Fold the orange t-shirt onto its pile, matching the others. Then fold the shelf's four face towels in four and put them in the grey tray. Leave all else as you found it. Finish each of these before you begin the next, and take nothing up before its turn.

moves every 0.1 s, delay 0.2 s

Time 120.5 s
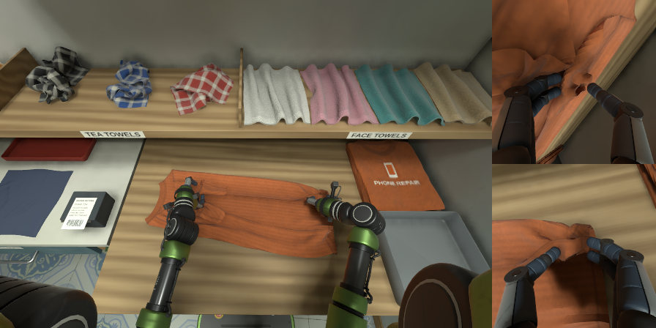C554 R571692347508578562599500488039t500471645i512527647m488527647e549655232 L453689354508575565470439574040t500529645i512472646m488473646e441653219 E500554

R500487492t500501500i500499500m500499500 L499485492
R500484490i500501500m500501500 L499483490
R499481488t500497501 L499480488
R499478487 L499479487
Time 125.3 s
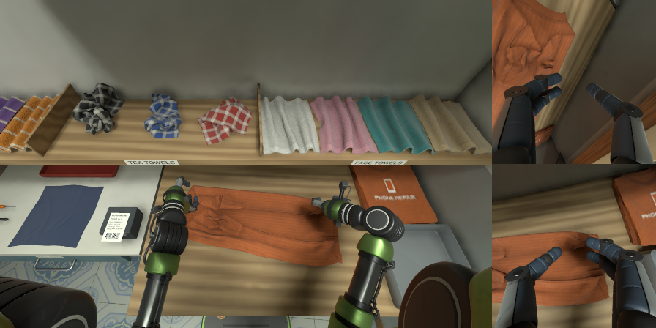C555 R567677334508578562599499487037t500473645i512526646m488526646e542656222 L448675341508575565470439574037t500528645i512473646m488474647e436652207 E500554

B500516500
hold
hold
hold
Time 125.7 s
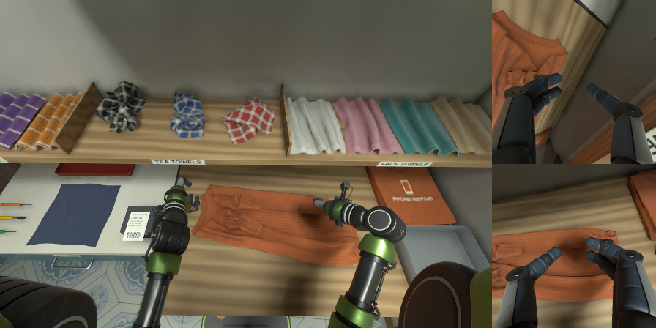C554 R571672337509578562599499487037t500473645i512526646m488526646e547652227 L452670344509575565470440574037t500528645i512473646m488474647e441647210 E500554

hold
R495498499500500500500
hold
hold
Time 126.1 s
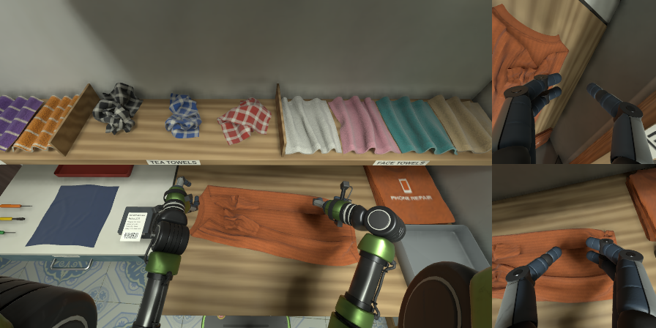C554 R569671334508578562599500487037t500473645i512526646m488526646e543650223 L451668342508575565471439574037t500528645i512473646m488474647e436645208 E500554

hold
hold
R496501498500499500500 L500501499500500499500t500499500m500501500
R488502496499497500500 L497503500499500498500t500496499i500503499m500503499
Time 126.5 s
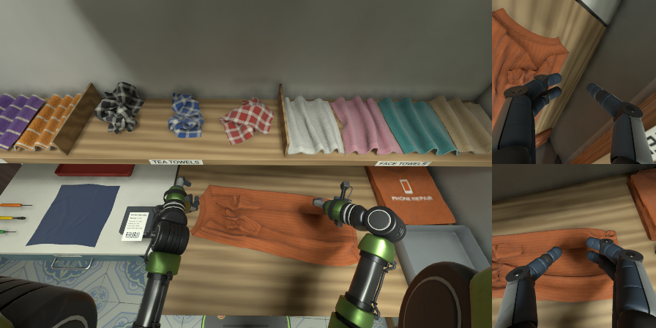C554 R571673339509578562599500486037t500473645i512526646m488526646e545653228 L453671347509575565471439574037t500528645i512473646m488474647e439648213 E500554

R478504494498495499500 L493506500499499497500t500500501i500499500m500501500
R470505493497493499500 L491508501498499496500t500500501i500501500
R461508491496491498500 L490511501498498495500
R455510490495490498500 L490513503497498494500
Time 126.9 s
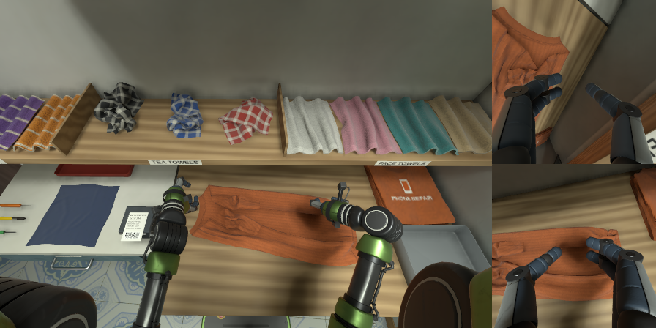C554 R566674338507579561599499490037t500473645i512526646m488526646e545652226 L451672347510576564469441574035t500526645i512474646m488475646e439648213 E500554

R450512489495489498500 L489514504497498493500
R448512489495488498500 L489515505496498493500t500500499
R448513490495487499500 L490516506496498493500
R447513490495487499500 L491516507496498493500
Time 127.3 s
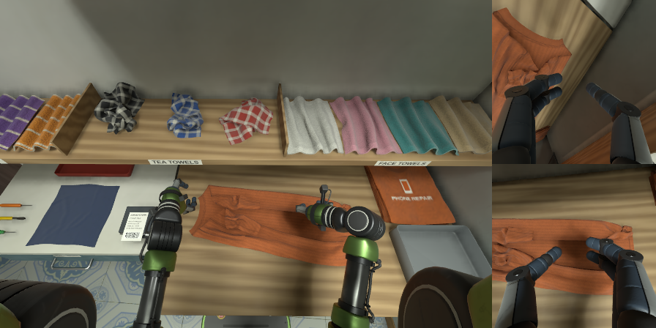C554 R552678335503582557600497500037t500473645i512526646m488526646e549651221 L448676349514577562464445576035t500527646i512474646m488475646e443649215 E500554

R448514491495487499500 L491516508497498493500
R448515492495488498500 L492516508497498493500
R448515492495488498500 L493516509497498493500
R448515493495488498500 L494516510496498493500
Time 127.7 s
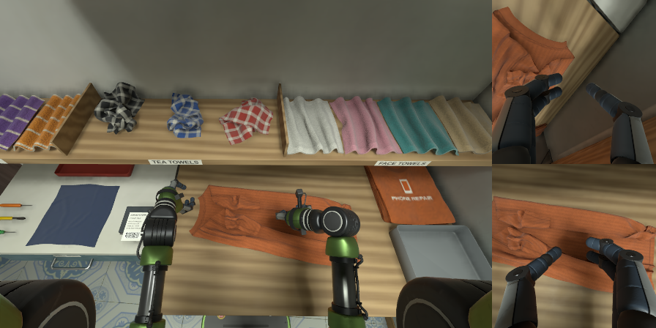C554 R535682332496585553599495514037t500473645i512526646m488526646e555651221 L445682351519578559458452577035t500527645i512474646m488475646e445650219 E500554

R448515494494487499500 L495517510496499493500
R448516495494487499500 L495517511496499492500
R449516496494487499500 L496516511497498493500
R449517496495488499500 L496516512497498493500
